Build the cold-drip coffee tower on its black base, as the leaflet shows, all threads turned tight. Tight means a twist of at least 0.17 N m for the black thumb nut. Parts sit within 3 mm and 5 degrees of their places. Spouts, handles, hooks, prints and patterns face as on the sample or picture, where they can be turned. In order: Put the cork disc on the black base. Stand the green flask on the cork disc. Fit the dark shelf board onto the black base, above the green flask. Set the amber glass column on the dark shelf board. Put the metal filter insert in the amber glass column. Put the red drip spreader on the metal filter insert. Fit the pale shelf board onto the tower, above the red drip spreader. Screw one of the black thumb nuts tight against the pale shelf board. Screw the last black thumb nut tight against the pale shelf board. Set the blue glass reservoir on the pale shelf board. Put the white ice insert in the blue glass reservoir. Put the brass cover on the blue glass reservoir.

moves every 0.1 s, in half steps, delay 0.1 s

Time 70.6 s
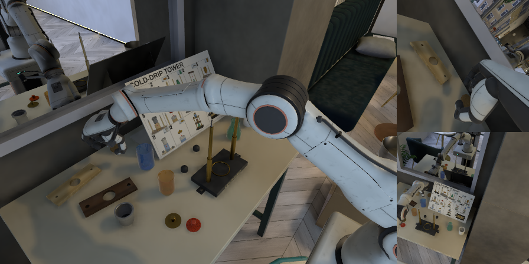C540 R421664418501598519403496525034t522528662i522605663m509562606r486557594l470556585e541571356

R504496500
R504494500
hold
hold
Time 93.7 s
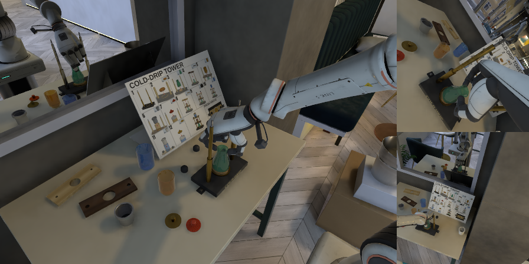C540 R523651406506598518406499534017t524539655i524591657m509563589r486560580l469559572e590527313

R502506500
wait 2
Rt501504499i501497499
Rt501500500i500499500
Rt500499500i500501500
Rt500498500i500501500
Rt500498500i500502500
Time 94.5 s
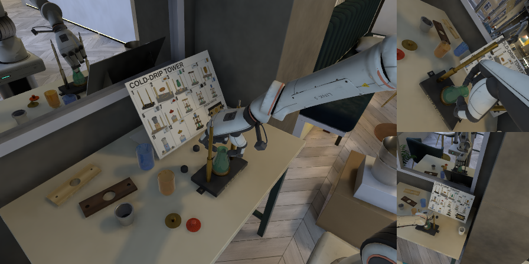C540 R523652406506598518406499534020t524537655i524593657m509563589r486560580l469559572e590527315

Rt499497500i499503500
Rt499496500i499507500m500499506r500500504l501498503
Rt499498500i499505500m500498510r500498505l501496505
Rm500498510r500496506l501498507
Rm500500508r500498507l500499505
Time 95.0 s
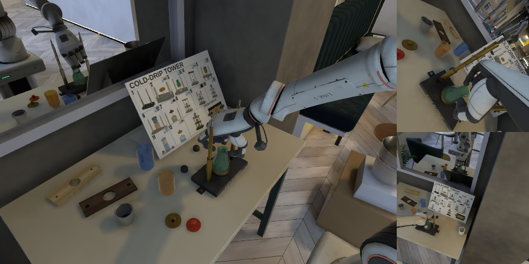C540 R523653406506598518406499534026t523533655i523599657m509562595r486559583l470557575e590527315

R500488498m500501506r500500506
R500468498r500501505l500500502
R500440500m500500502r500500503l501500502
R500416500r500500502l501500502
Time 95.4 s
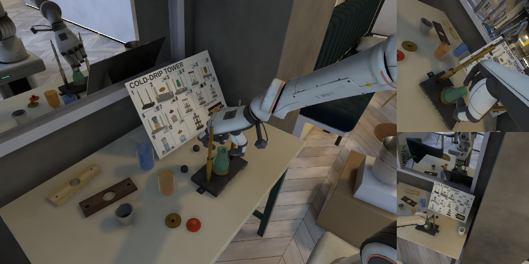C540 R523650406506598518406499534026t523533655i523599657m509562604r486557591l469556581e591527313

R502402500l501500502
R502394500r500500501l500500502
R495396511498502500500t499496505i499505505
R481406530498506500500t497494509i498506508
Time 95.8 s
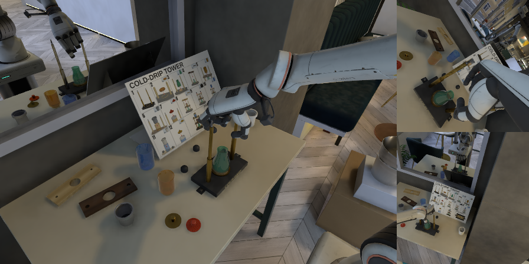C540 R523629406505598518406499534026t523533655i523599657m509562605r486557593l470556584e596526303

R456436537496508502500i499505507
R422476532496510502500t497499502
R402510515498512502500t499500501
R394528498500514502500
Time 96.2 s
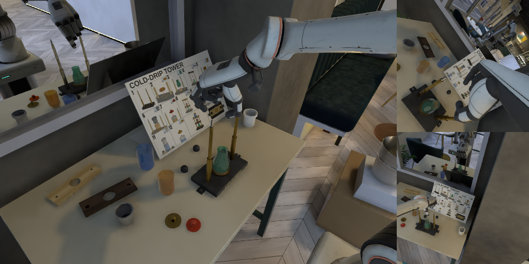C540 R513616413506599515408499539035t520527663i522606665m509562605r486557594l469556584e593527308

R399538483500514504500t502499501
R402540475500514504500
R403544469497516506500
R405546466499516506500
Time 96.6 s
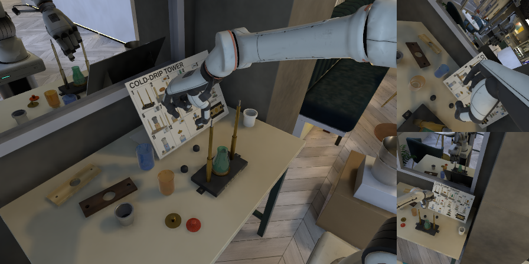C540 R491623410507599513413500549035t521527664i522606665m509562605r486557594l469556584e584528317

R412548462500514504500
R410550458497514506500
R412552454497516506500
R416552455498516504500
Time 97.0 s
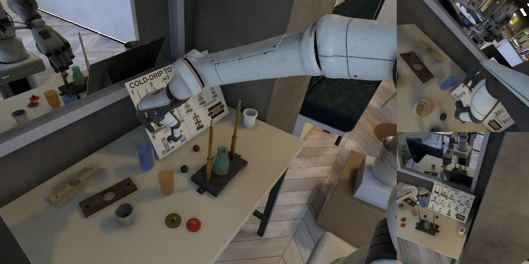C540 R471634403507599509420500560035t521527664i522606665m509562605r486557594l469556584e572532322

R417554451498514504500
R419554451499514506500
R423552449499514506500
R423554445498514504500
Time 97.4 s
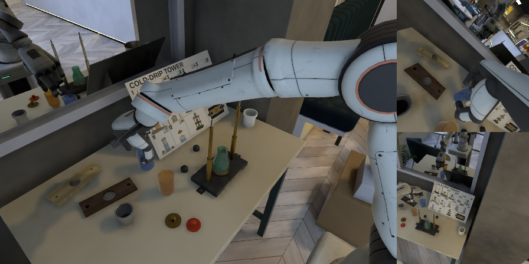C540 R452646393506600507428499569035t521527664i522606665m509562605r486557594l469556584e558537324

R429556446498512504500
R435554447498510504500
R445546452498510504500
R460534461500506502500
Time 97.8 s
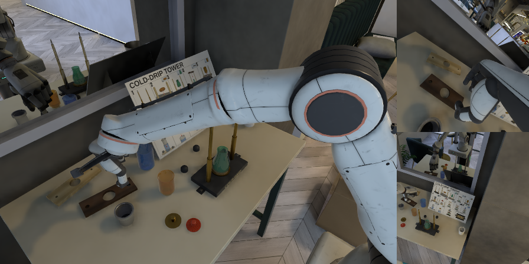C540 R436658381505600504435500576035t521527664i522606665m509562605r486557594l469556584e544546323

R477522473500504502500
R491510487
R498502496
hold
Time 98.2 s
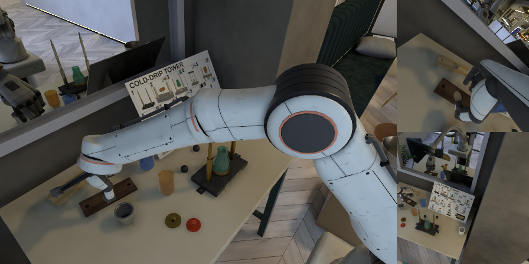C540 R429664375504600504438500578035t521527664i522606665m509562605r486557594l469556584e538550322

R502498500
hold
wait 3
R504498502
hold
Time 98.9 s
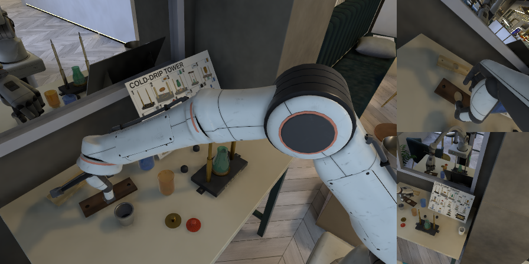C540 R429664374504600504438500578035t521527664i522606665m509562605r486557594l469556584e538550322

hold
hold
R504510500
R504524500
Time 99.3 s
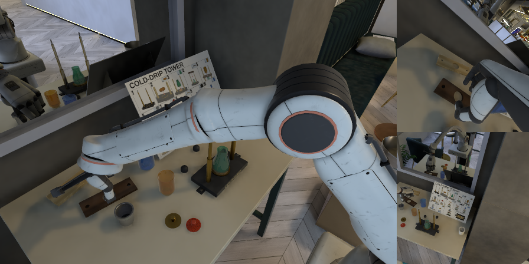C540 R429664375504600504438500578035t521527664i522606665m509562605r486557594l469556584e538550322

R502534502
R500534500
R502526500
R504520500t501502495i500497495
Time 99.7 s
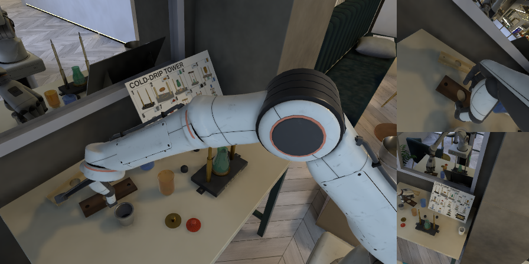C540 R429671375504600504438500578035t521527664i522606665m509562605r486557594l469556584e536553323

R502510500t502505490i501495491
R502504500
R502498500t501504496i499502502
Rt499501503i500497500
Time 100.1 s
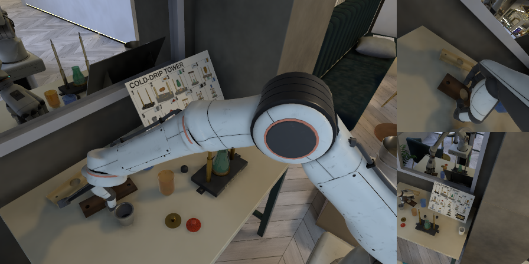C540 R429674375504600504438500578030t523531656i523603658m509562605r486557594l469556584e535554323

R502494500t499504503i501492498m500500497r500501497l501500498
Rt499502502i501494497m500500496r500500496l501500497
R502494500t501505499i501495497m500500496r500500496l501501496
R502494500t501506498m500500496r500501496
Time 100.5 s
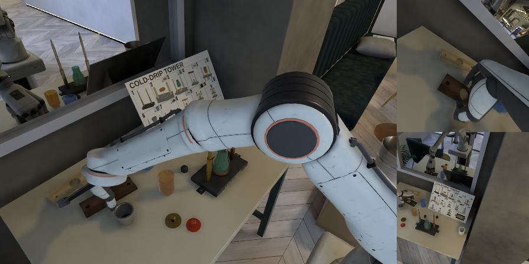C540 R429674375504600504438500578030t522530659i523601658m509562602r486557591l470556582e535554323

R502490500t501507498i501495498l500501498
R502484500t500507498i501494498m500500497r500501497l500500498
R502476500t500508497i501493497m500500497l500500498
R502472500
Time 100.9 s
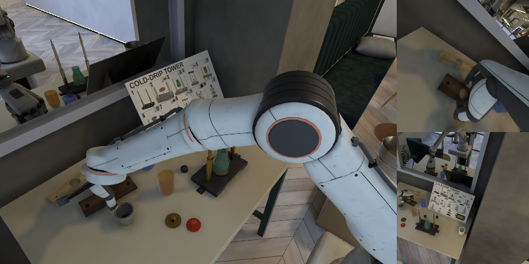C540 R429672375504600504438500578030t523530659i523602657m509562598r486558587l470557579e535553323

R502468500t500509497i501492497m500501498r499501498l500500499
R504468500t500510497i501491498m500501498l500501498
R502478500
R502492500t501512496i502490497m500500498r500501498
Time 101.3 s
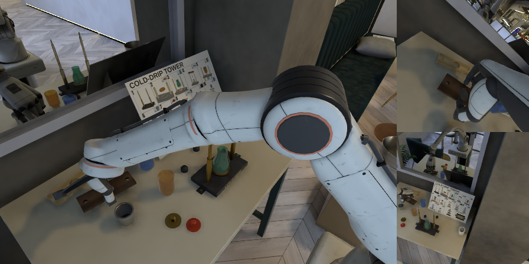C540 R429666375504600504438499578030t523530658i523602657m509563595r486559585l469557577e538551322

hold
Rt501513496i502488496m500500498r500501498l501500499
R504494500
R506480501t501514495i501487495m500501498r500501498l501501498
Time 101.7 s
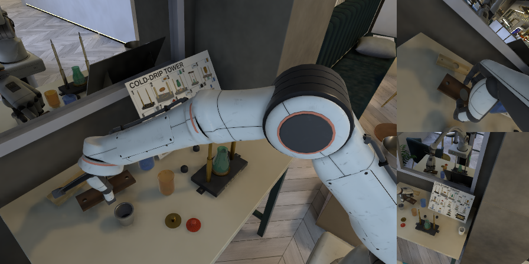C540 R429665375504600504438500578030t523531658i524602658m509563593r486560583l469558575e538551322

R510464501
R524442505t501516495i502486495m500500498r500501498l500501498
R541426511
R555418514
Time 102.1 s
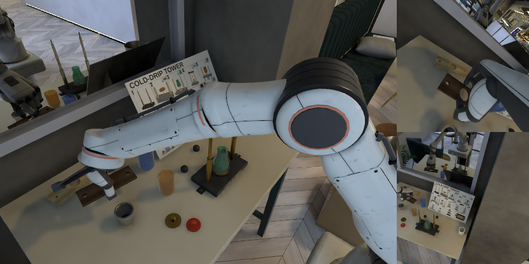C540 R432658375504600504438499578031t523531658i523602658m509564591r486561581l469559573e542547321

R567418517
R574420520
R576422522
R578426523
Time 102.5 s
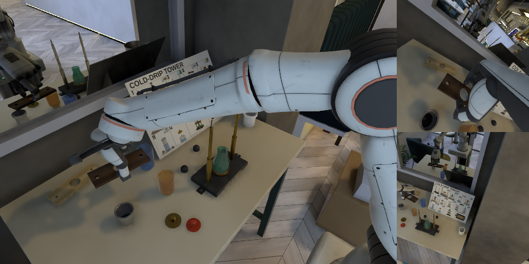C540 R445640379503600504438499578031t523531658i523602658m509563590r486561580l469559573e557537319

R582426523
R582432525
R584432527498498498500
R584436525498496498500
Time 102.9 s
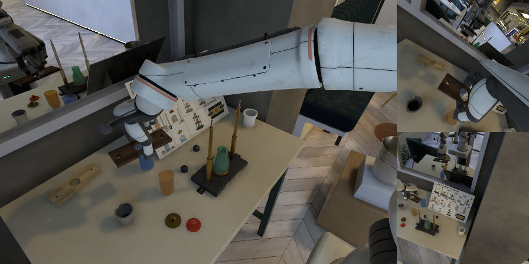C540 R462625384503600504438499578031t523531658i523602658m509563590r486561580l469559573e573530314

R588436526498494498500
R590438528498492496500
R590442528496490496500
R591446528496490498500
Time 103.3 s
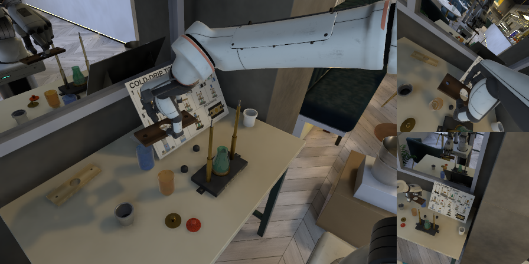C540 R481611390503600503434500575030t523531658i523602658m509563590r486561580l469559573e588527309

R593448530496492498500
R595454530496492498500
R595462532498490498500
R595476532498492496500
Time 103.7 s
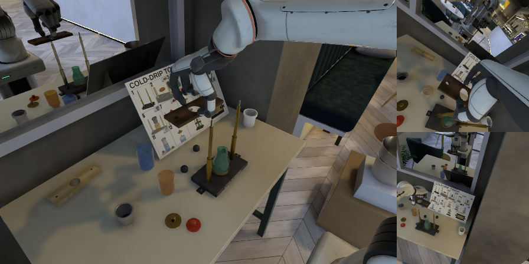C540 R501600396503600501429502570030t523531658i523602658m509563590r486561580l469559573e597526302

R593492532496494496500
R568514523498496498500
R541528514498496498500
R519524508
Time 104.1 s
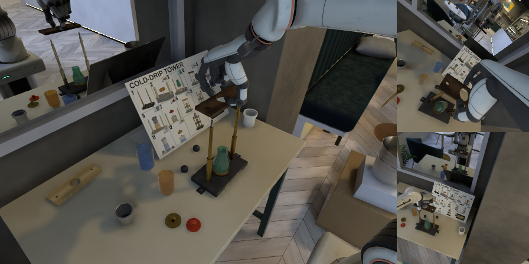C540 R519598402504600500425503566030t523531658i523602658m509563590r486561580l469559573e600527297

R506514503
hold
hold
hold
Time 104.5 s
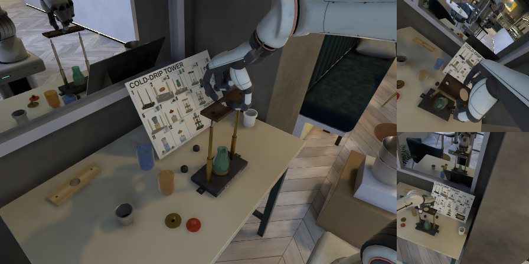C540 R521602403505600499424504565030t523531658i523602658m509563590r486561580l469559573e599527297

hold
hold
R500500500
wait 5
Rt500516494i502487496m500501499r499500499
hold
hold
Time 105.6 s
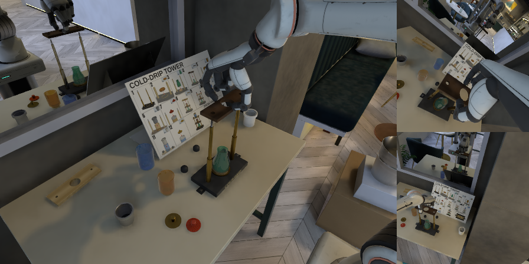C540 R521602403505600499424504565031t523531658i523602658m509564589r486561580l469559573e599527297

R500512498504500500500
R500524498
R502530498
R502528500502500500500
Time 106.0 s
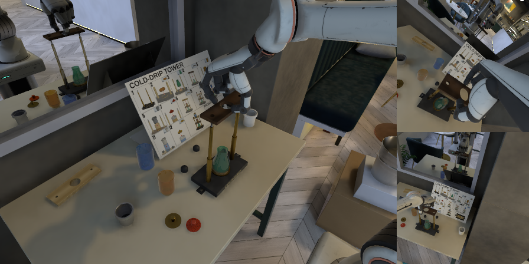C540 R521605403505600501424503565031t522531657i523603658m509564589r485561580l469559573e599527297

R502524498
R500516498
R500510500
R500506500
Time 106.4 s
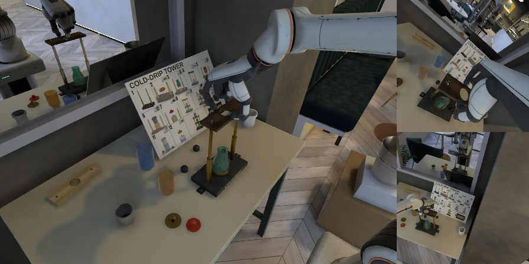C540 R521611403505600502424503565031t522531657i523603658m509564589r485561580l469559573e599527297

hold
hold
R502500498
R504502498
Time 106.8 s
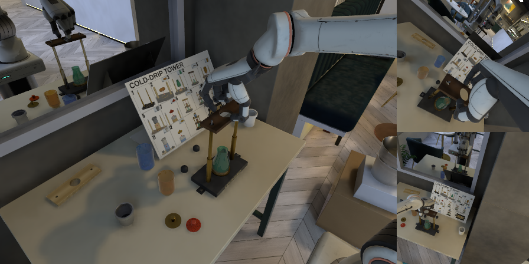C540 R521612403505600502424503565031t522531657i523603658m509564589r485561580l469559573e599527297

R502502500
R502500502
R500500502
R498502500
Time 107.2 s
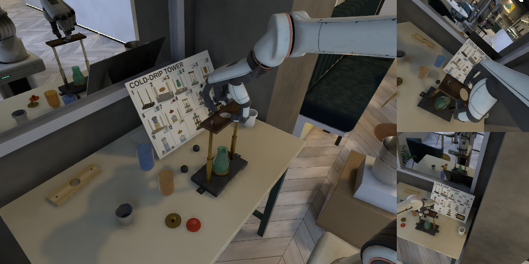C540 R521612403505600502424503565031t523531657i523603658m509564589r485561580l469559573e599527297

R500504500
R502504500
hold
hold
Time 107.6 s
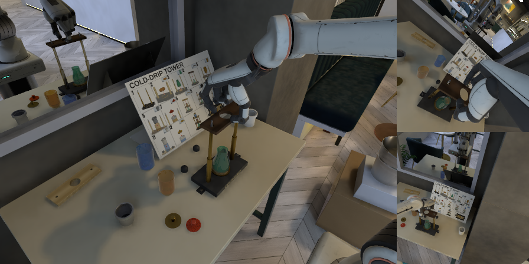C540 R521613403505600502424502565031t523531657i523603658m509564589r485561580l469559573e599527298

hold
R500514500
R500528500
R500542500
R502548500
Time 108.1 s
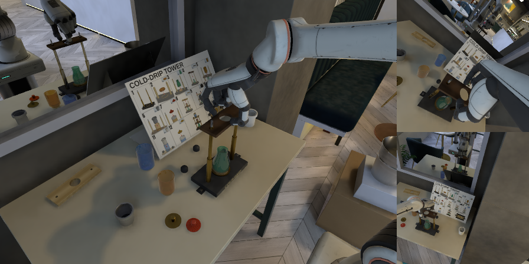C540 R521616403505600502424503565031t523531657i523602658m509564589r485561580l469559573e598527298

R502558500
R502560500
R500560500
R500556500
